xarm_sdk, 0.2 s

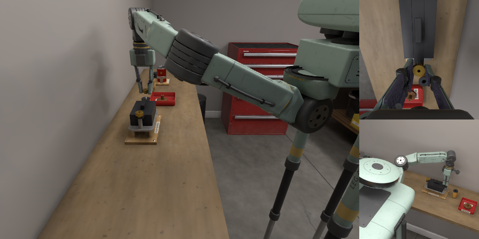R 704 -243 143, -1 0 -100, 100 -2 -1, 24. Base. Camera 570 534 406, 0 -89 -46, -100 0 1
arm.set_servo_cartesian([703.5, -243.2, 142.9, -179.6, -0.2, 88.8])
arm.set_gripper_position(166)
base.move(0.0, 0.0, 0.0)

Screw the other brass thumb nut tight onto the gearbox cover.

arm.set_servo_cartesian([703.9, -242.7, 136.4, -180.0, 0.0, 94.7])
arm.set_gripper_position(110)
base.move(-0.2, 0.1, 0.0)
